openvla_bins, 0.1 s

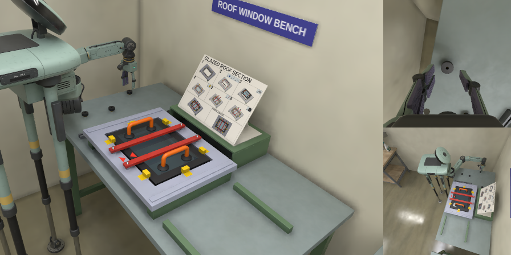R -378 -265 2020, -8 84 53, 80 37 -47, 56. Base. Camera 953, 8 -84 -53

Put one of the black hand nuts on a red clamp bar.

128 133 131 128 128 128 118 128 128 128
